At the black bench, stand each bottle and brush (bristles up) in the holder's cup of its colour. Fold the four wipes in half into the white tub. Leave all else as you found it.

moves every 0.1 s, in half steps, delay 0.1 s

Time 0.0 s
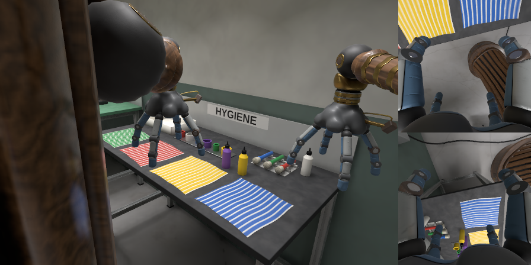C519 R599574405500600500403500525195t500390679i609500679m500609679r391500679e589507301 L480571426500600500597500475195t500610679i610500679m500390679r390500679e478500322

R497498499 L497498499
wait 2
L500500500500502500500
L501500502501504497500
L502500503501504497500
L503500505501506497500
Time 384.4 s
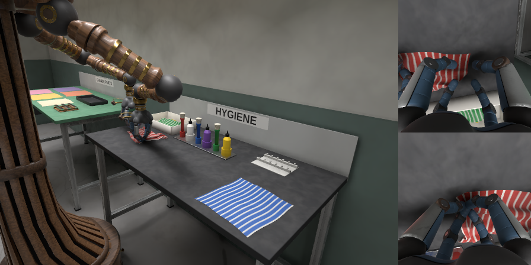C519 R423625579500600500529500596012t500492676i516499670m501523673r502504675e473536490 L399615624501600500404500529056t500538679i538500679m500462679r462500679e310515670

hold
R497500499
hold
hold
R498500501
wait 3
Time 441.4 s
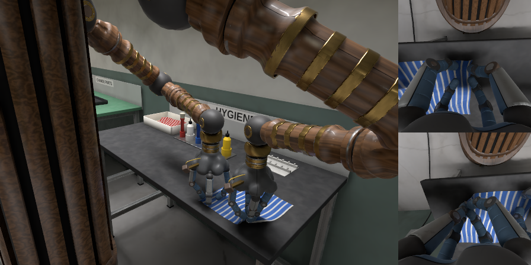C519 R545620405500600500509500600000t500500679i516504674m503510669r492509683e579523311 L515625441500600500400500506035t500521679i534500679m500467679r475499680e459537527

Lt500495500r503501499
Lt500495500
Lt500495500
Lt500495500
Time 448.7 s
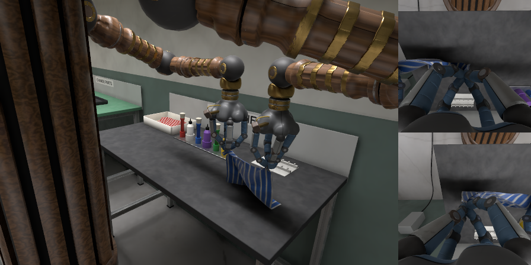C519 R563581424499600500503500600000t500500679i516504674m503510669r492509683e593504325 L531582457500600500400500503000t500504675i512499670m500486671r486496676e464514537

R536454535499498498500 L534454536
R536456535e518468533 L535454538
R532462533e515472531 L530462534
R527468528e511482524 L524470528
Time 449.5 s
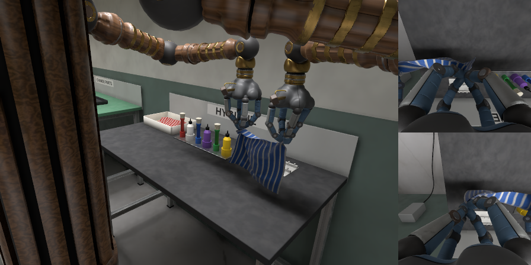C519 R576566437500600500502500600000t500500679i516504674m503510669r492509683e599494335 L544567470500600499400500502000t500504675i512499670m500486671r486496676e467504540

hold
hold
hold
hold
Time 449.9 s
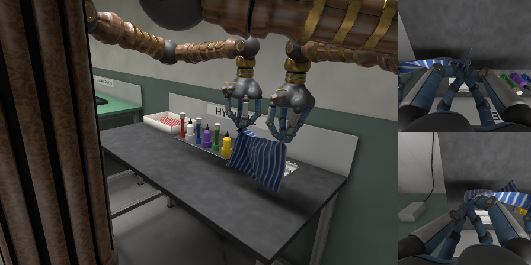C519 R576566437500600500502500600000t500500679i516504674m503510669r492509683e599494335 L544566470500600500400500502000t500504675i512499670m500486671r486496676e467503540

hold
hold
hold
hold
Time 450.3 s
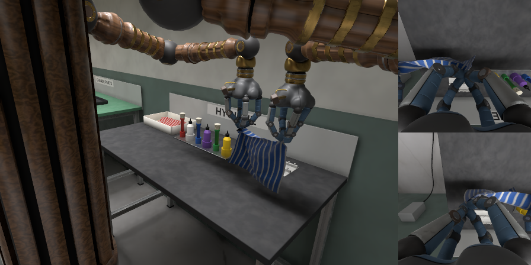C519 R576566437500600500502500600000t500500679i516504674m503510669r492509683e599494335 L544566470500600500400500502000t500504675i512499670m500486671r486496676e467503540

hold
hold
hold
hold
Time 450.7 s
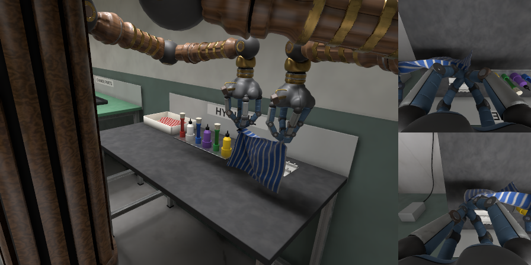C519 R576566437500600500502500600000t500500679i516504674m503510669r492509683e599494335 L544566470500600500400500502000t500504675i512499670m500486671r486496676e467503540

hold
hold
hold
hold
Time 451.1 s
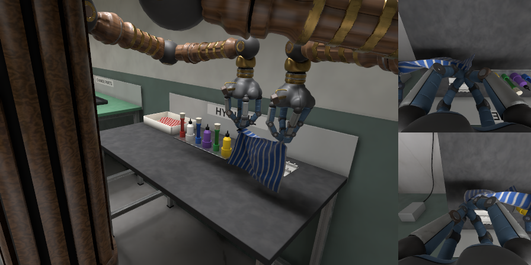C519 R576566437500600500502500600000t500500679i516504674m503510669r492509683e599494335 L544566470500600500400500502000t500504675i512499670m500486671r486496676e467503540

hold
hold
hold
hold
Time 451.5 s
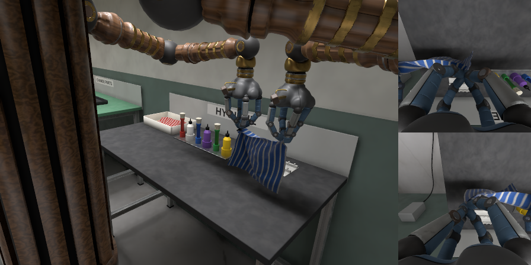C519 R576566437500600500502500600000t500500679i516504674m503510669r492509683e599494335 L544566470500600500400500502000t500504675i512499670m500486671r486496676e467503540

hold
hold
hold
hold
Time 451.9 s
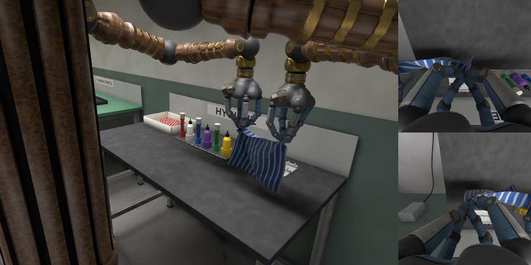C519 R576566437500600500502500600000t500500679i516504674m503510669r492509683e599494335 L544566470500600500400500502000t500504675i512499670m500486671r486496676e467503540

hold
hold
hold
hold
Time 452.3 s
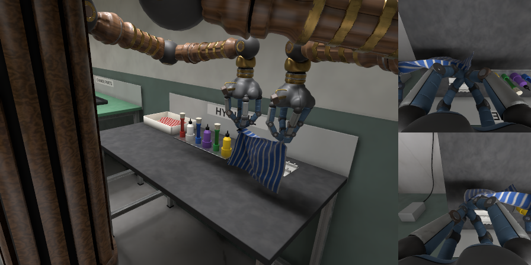C519 R576566437500600500502500600000t500500679i516504674m503510669r492509683e599494335 L544566470500600500400500502000t500504675i512499670m500486671r486496676e467503540

hold
hold
hold
hold
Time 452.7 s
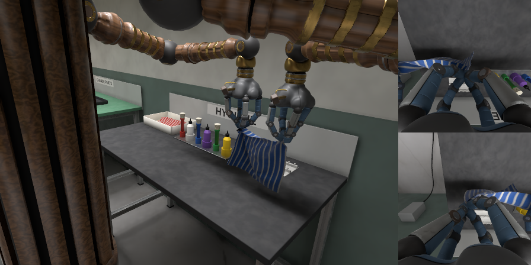C519 R576566437500600500502500600000t500500679i516504674m503510669r492509683e599494335 L544566470500600500400500502000t500504675i512499670m500486671r486496676e467503540

hold
hold
hold
hold
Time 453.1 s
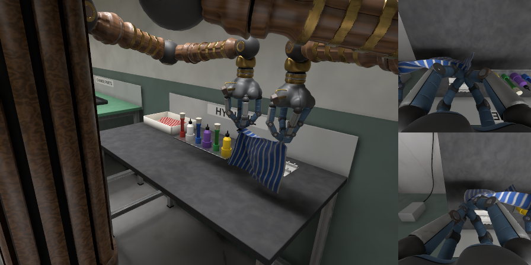C519 R576566437500600500502500600000t500500679i516504674m503510669r492509683e599494335 L544566470500600500400500502000t500504675i512499670m500486671r486496676e467503540

hold
hold
hold
R497470499 L497520502
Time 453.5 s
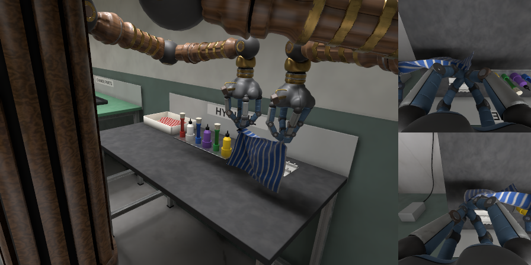C519 R576566437500600500502500600000t500500679i516504674m503510669r492509683e599494335 L544566470500600500400500502000t500504675i512499670m500486671r486496676e467503540

R497444499 L497538502e496516497
R497458499 L496528500
R496486500 L497508499
hold
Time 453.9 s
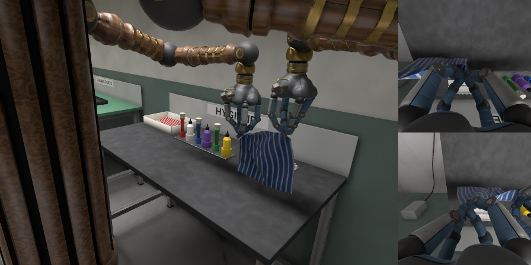C519 R577559437500600500502500600000t500500679i516504674m503510669r492509683e599490335 L544572470500600500400500502000t500504675i512499670m500486671r486496676e466506539

hold
R497498499
hold
hold
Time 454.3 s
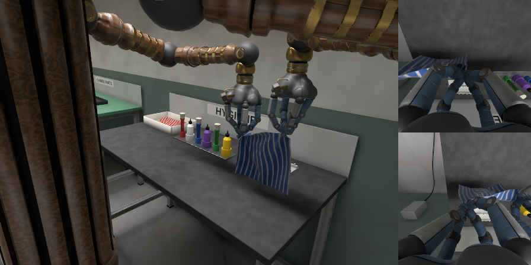C519 R577559437500600500502500600000t500500679i516504674m503510669r492509683e599490335 L544572470500600500400500502000t500504675i512499670m500486671r486496676e466506539

hold
hold
hold
hold
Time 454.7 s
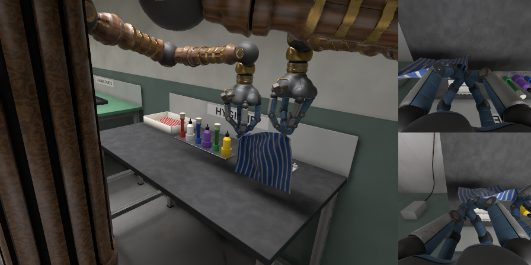C519 R576558437500600500502500600000t500500679i516504674m503510669r492509683e599490335 L544572470500600500400500502000t500504675i512499670m500486671r486496676e466506539

hold
hold
hold
hold
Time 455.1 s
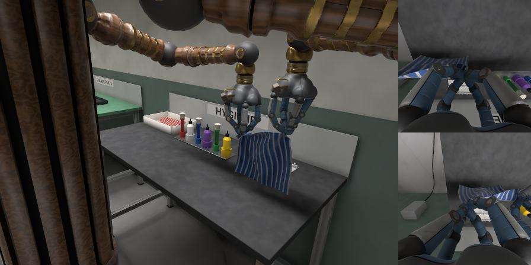C519 R577558437500600500502500600000t500500679i516504674m503510669r492509683e599490335 L544572470500600500400500502000t500504675i512499670m500486671r486496676e466506539

hold
hold
hold
hold
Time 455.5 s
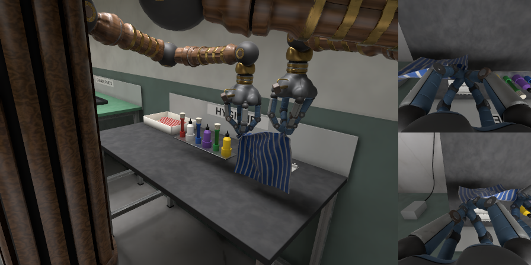C519 R577558437500600500502500600000t500500679i516504674m503510669r492509683e599490335 L544572470500600500400500502000t500504675i512499670m500486671r486496676e466506539

hold
hold
hold
hold
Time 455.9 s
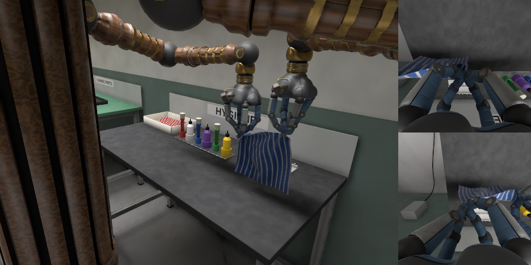C519 R576558437500600500502500600000t500500679i516504674m503510669r492509683e599490335 L544572470500600500400500502000t500504675i512499670m500486671r486496676e466506539

hold
hold
hold
hold
hold
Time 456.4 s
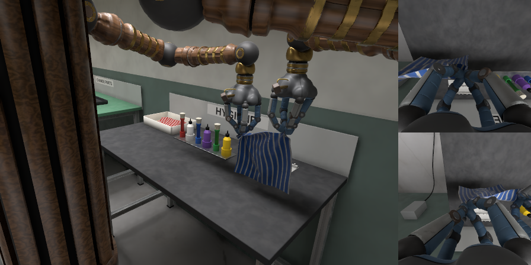C519 R576558437500600500502500600000t500500679i516504674m503510669r492509683e599490335 L544572470500600500400500502000t500504675i512499670m500486671r486496676e466506539

hold
hold
hold
hold
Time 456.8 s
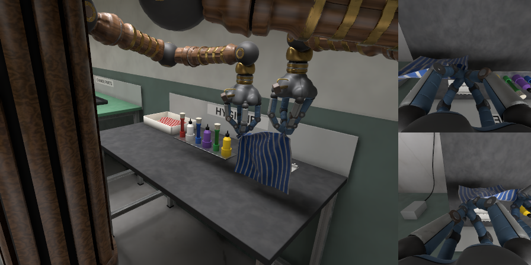C519 R576558437500600500502500600000t500500679i516504674m503510669r492509683e599490335 L544572470500600500400500502000t500504675i512499670m500486671r486496676e466506539

hold
hold
hold
hold
B500503500
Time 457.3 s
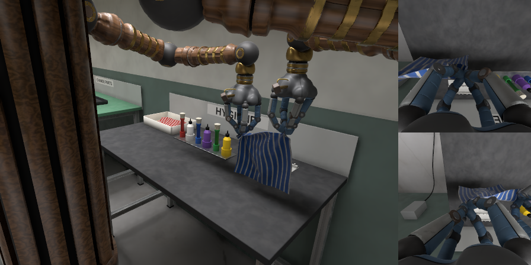C519 R576558437500600500502500600000t500500679i516504674m503510669r492509683e599490335 L544572470500600500400500502000t500504675i512499670m500486671r486496676e466506539

B500508500
B500516500
B500523500
B500530500
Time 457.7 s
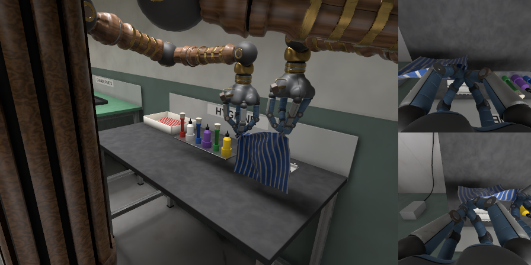C519 R575559439500600501502499600000t500500679i516504674m503510669r492509683e597490338 L542572472500600500400500502000t500504675i512499670m500486671r486496676e464506542

B500536500
B501542500
B501547500
B500552500
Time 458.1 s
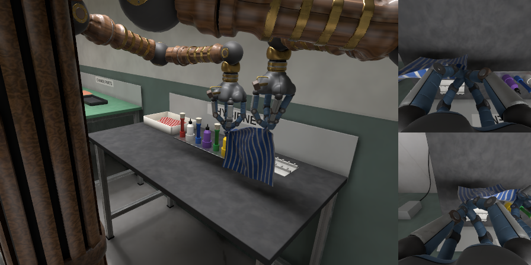C519 R563558451500600500502500600000t500500679i516504674m503510669r492509683e587490350 L531572484500600500400500502000t500504675i512499670m500486671r486496676e453506553

B500557500
B500561500
B501564500
B501567500
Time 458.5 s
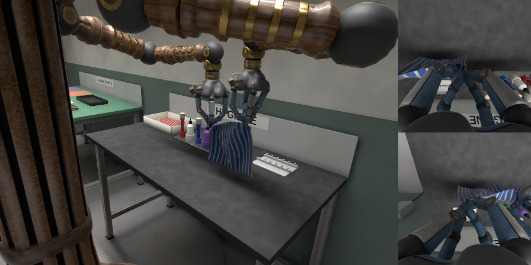C519 R547558468500600500502500600000t500500679i516504674m503510669r492509683e570490367 L514572502500600500400500502000t500504675i512499670m500486671r486496676e436506571

B500569500
B500570500
B501571501
B501572501
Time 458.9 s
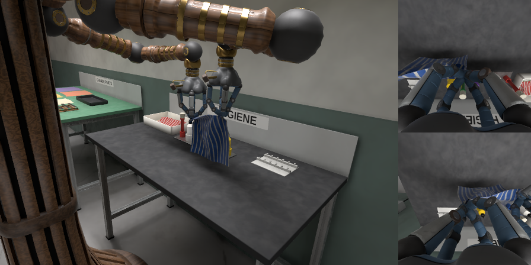C519 R526559491500600500502500600000t500500679i516504674m503510669r492509683e549490389 L494572524500600500400500502000t500504675i512499670m500486671r486496676e416506593

B500571500
B500569500
B501567500
B501565500
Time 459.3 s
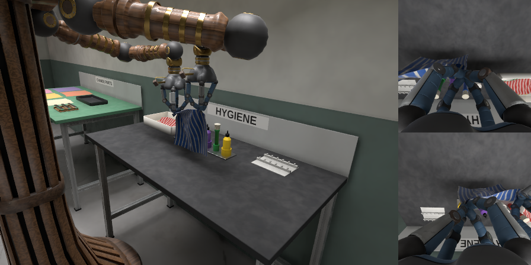C519 R504558514500600500502500600000t500500679i516504674m503510669r492509683e527490412 L472572547500600500400500502000t500504675i512499670m500486671r486496676e394506616

B500562500
B500558500
B500554500
B500549500
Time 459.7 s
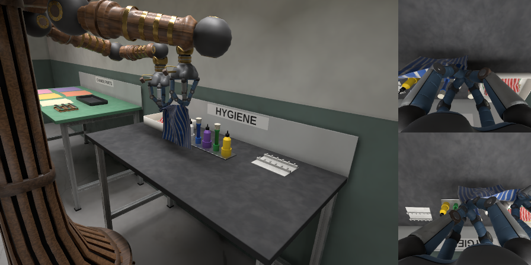C519 R485558534500600500502500600000t500500679i516504674m503510669r492509683e508490432 L453572567500600500400500502000t500504675i512499670m500486671r486496676e375506636

B500544500
B501538500
B501532500
B500525500
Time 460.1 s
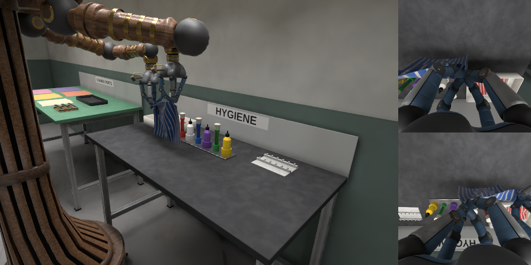C519 R471558548500600500502500600000t500500679i516504674m503510669r492509683e495490446 L439572582500600500400500502000t500504675i512499670m500486671r486496676e362506650

B500518500
B500511500
B500505500
hold
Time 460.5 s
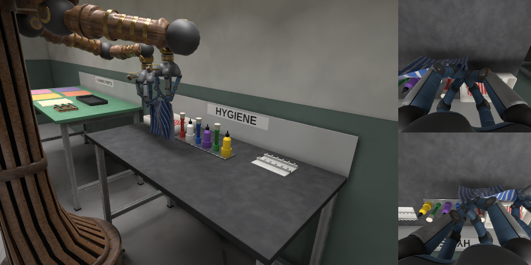C519 R465558555500600500502500600000t500500679i516504674m503510669r492509683e489490453 L433572588500600500400500502000t500504675i512499670m500486671r486496676e356506657

hold
hold
hold
hold
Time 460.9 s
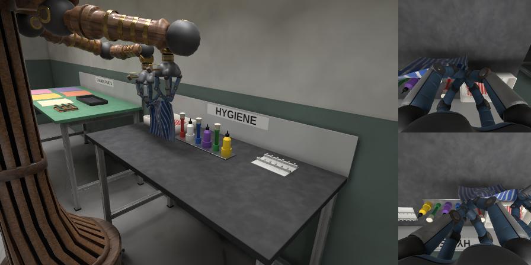C519 R466559554500600500502500600000t500500679i516504674m503510669r492509683e489490453 L434572588500600500400500502000t500504675i512499670m500486671r486496676e356506657

hold
hold
hold
hold
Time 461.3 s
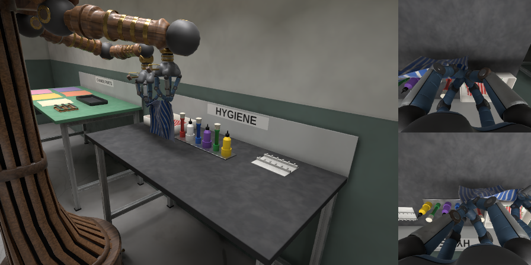C519 R466558555500600500502500600000t500500679i516504674m503510669r492509683e489490453 L433572588500600500400500502000t500504675i512499670m500486671r486496676e355506657

hold
hold
hold
hold
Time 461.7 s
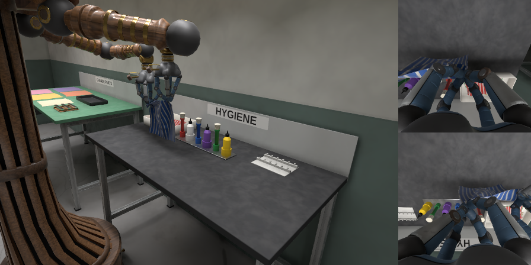C519 R466558554500600500502500600000t500500679i516504674m503510669r492509683e489490453 L433572588500600500400500502000t500504675i512499670m500486671r486496676e356506657

hold
R494498506 L494498506
R489498513 L489498513
R484500520 L485498522
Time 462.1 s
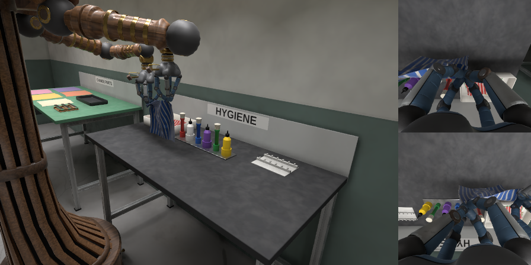C519 R465558555500600500502500600000t500500679i516504674m503510669r492509683e489490453 L433572588500600500400500502000t500504675i512499670m500486671r486496676e355506657

R482500526 L481500527
R479500532 L477500533
R476500539 L476498539
R471500546 L471498546e458494523
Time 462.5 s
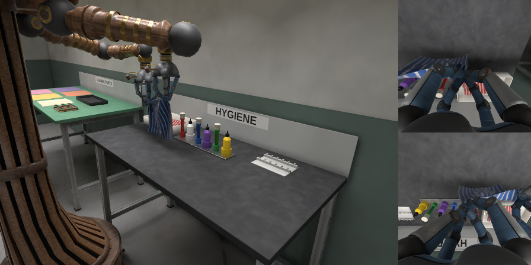C519 R462559561500600500502500600000t500500679i516504674m503510669r492509683e490491460 L430572594500600500400500502000t500504675i512499670m500486671r486496676e349506660

R467500552 L467498552e453490526
R466502553 L467498555
R466502553e502502570 L467498555
R466500553e501496568 L467498555
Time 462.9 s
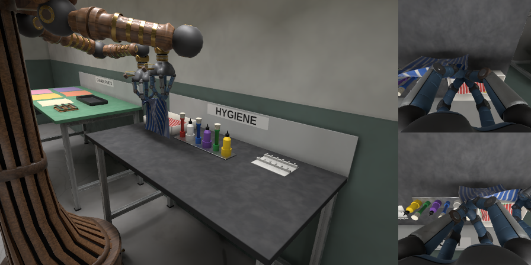C519 R456559572500600500502500600000t500500679i516504674m503510669r492509683e491492474 L424572605500600500400500502000t500504675i512499670m500486671r486496676e339505666

R467500552 L468498554
R467502552 L467498552
R467502552 L466498553
R467500552 L467498555i480501486e450492514
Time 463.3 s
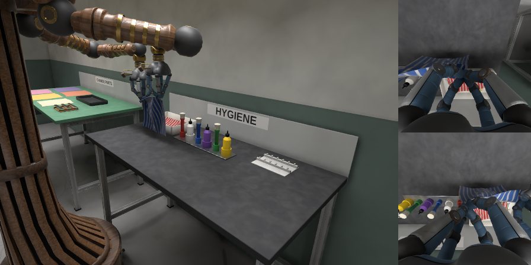C519 R449560584500600500502500600000t500500679i516504674m503510669r492509683e491492489 L417572617500600500400500502000t500504675i512499669m500486671r486496676e327505670

R467500552 L468500554e452490513
R467502552 L468500554e454490512
R467502552 L467498552
R472500548 L471498546
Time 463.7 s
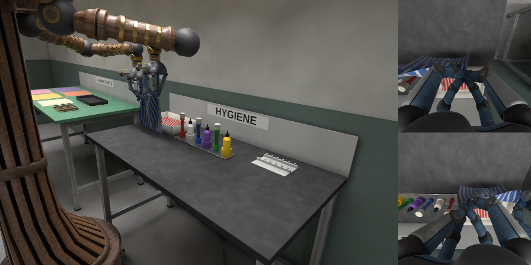C519 R443561596500600500502500600000t500500679i516504674m503510669r492509683e489493503 L410572630500600500400500502000t500504675i512499670m500486671r486496676e315503673

R474500540 L474498540
R479500532e489496538 L479498532
R484500525 L485498527
R489500517 L489498517
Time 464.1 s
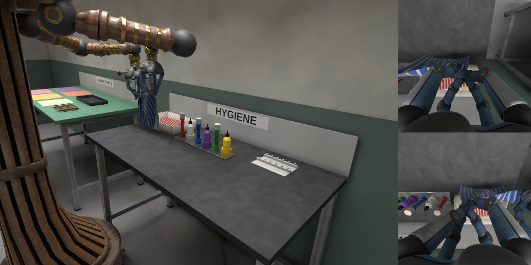C519 R437561606500600500502500600000t500500679i516504674m503510669r492509683e486493514 L404572640500600500400500502000t500504675i512499670m500486671r486496676e306502675

R491500512 L492498511
L494498506
hold
hold
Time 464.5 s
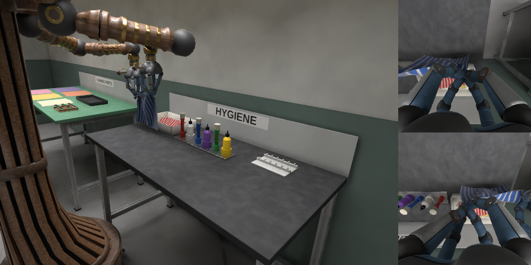C519 R435561609500600500502500600000t500500679i516504674m503510669r492509683e485493517 L402572643500600500400500502000t500504675i512499670m500486671r486496676e303502675

hold
L501498497
L501498497
R500498496 L503498496
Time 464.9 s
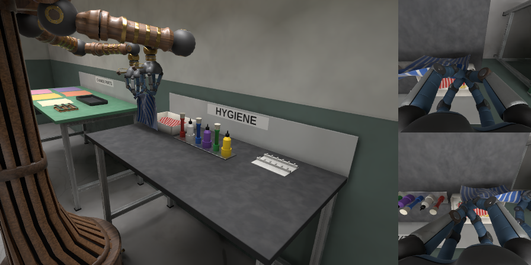C519 R435561609500600500502500600000t500500679i516504674m503510669r492509683e485493517 L402572643500600500400500502000t500504675i512499670m500486671r486496676e303502675

hold
hold
R501500497
hold
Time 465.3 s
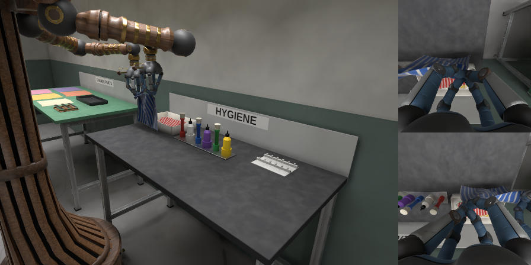C519 R435561609500600500502500600000t500500679i516504674m503510669r492509683e485493517 L403572643500600500400500502000t500504675i512499670m500486671r486496676e304502675

hold
hold
hold
hold
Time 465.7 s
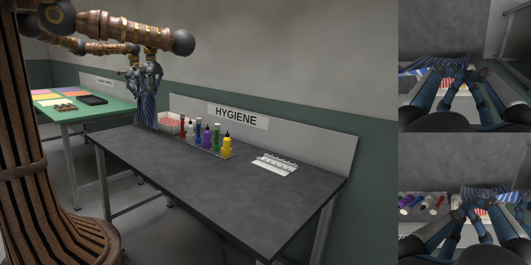C519 R435561609500600500502500600000t500500679i516504674m503510669r492509683e485493517 L403572643500600500400500502000t500504675i512499670m500486671r486496676e304502675

hold
hold
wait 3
R503500501 L504498503
R510502506 L510500506
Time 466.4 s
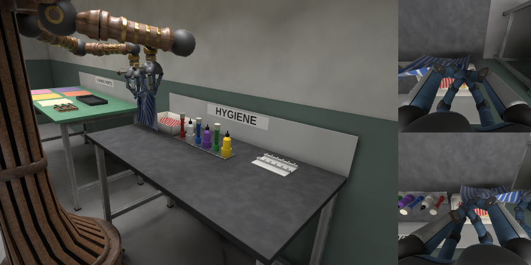C519 R435561609500600500502500600000t500500679i516504674m503510669r492509683e485493517 L403572643500600500400500502000t500504675i512499670m500486671r486496676e304502675

R517504511 L517504509
R522506515 L522508515
R530510520 L528508521e524500498
R534512524 L533510523e529496498
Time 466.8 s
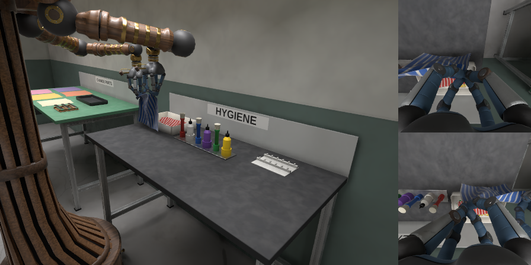C519 R439563611500600500502500600000t500500679i516504674m503510669r492509683e484494517 L406573646500600500400500502000t500504675i512499670m500486671r486496676e306502675

R534512524 L533510523
R534510524 L532510525
R535510526 L532510525
R535510526e494498517 L532508525
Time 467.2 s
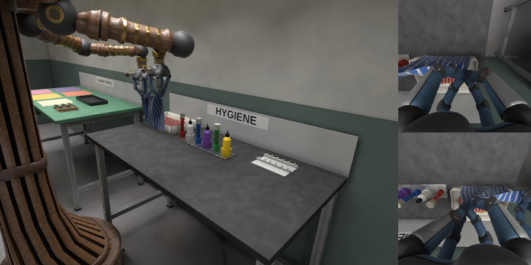C519 R447566617500600500502500600000t500500679i516504674m503510669r492509683e483494520 L414576652500600500400500502000t500504675i512499670m500486671r486496676e312502674

R533510527e493496520 L532508525
R534510529 L532508525
R534510529 L531508526
R534508529 L531508526e533498493
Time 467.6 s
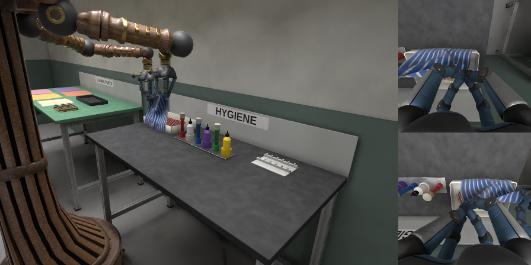C519 R455568624500600500502500600000t500500679i516504674m503510669r492509683e482494523 L421578658500600500400500502000t500504675i512499670m500486671r486496676e318502673

R533508530 L531508526e533496493
R533510530 L529508527e535498492
R533512530 L529510527
R533512530 L529510527
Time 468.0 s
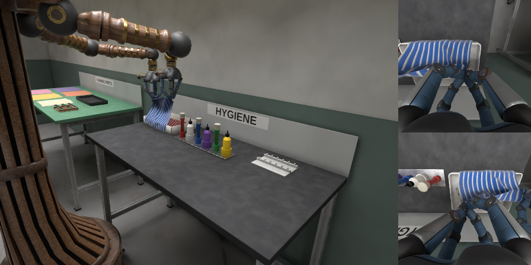C519 R461571630500600500502500600000t500500679i516504674m503510669r492509683e479495528 L427580664500600500400500502000t500504675i512499670m500486671r486496676e324502672

R533512530 L531512526
R532514528 L531514526
R531516526e480502534 L529516527
R529518527e478500535 L528516526
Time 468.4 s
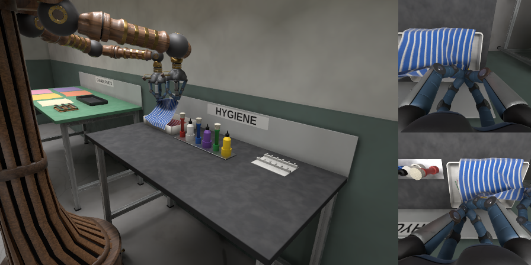C519 R469574638500600500502500600000t500500679i516504674m504510669r492509683e476496534 L434583670500600500400500502000t500504675i512499670m500486671r486496676e331503669

R529518527 L528516526
R527520524 L528520526
R526524522 L527524524e544504480
R525528520 L523526521
